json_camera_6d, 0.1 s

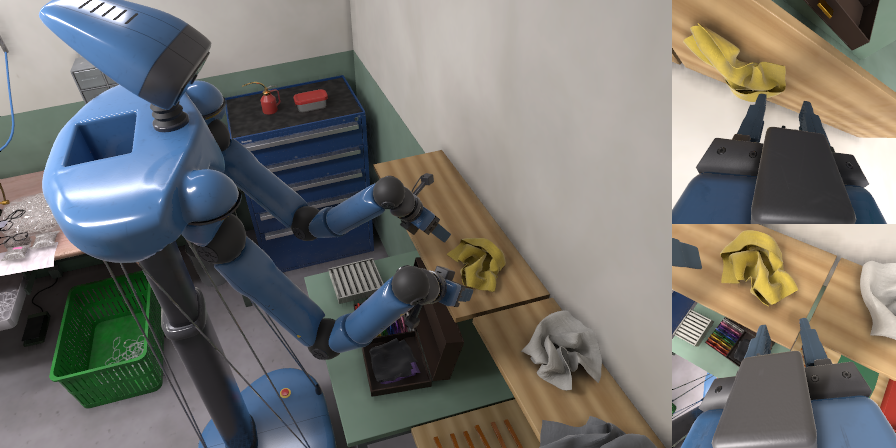R 284 155 1177, 61 15 78, 72 30 -62, 44. L 267 18 1325, 64 41 65, -49 -44 76, 49. Base. Camera 1463, -9 -75 -66
{"right": {"position": [0.284, 0.155, 1.177], "rotation": [0.327, -0.942, -0.073, 0.725, 0.300, -0.620], "gripper": 0.044}, "left": {"position": [0.267, 0.018, 1.325], "rotation": [-0.597, 0.799, 0.076, -0.487, -0.436, 0.757], "gripper": 0.049}, "base": [0.000, 0.000, 0.000]}

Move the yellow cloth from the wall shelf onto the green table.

{"right": {"position": [0.286, 0.151, 1.188], "rotation": [0.298, -0.954, 0.004, 0.732, 0.226, -0.643], "gripper": 0.044}, "left": {"position": [0.273, 0.022, 1.327], "rotation": [-0.573, 0.818, -0.045, -0.549, -0.342, 0.763], "gripper": 0.052}, "base": [0.000, 0.000, 0.000]}
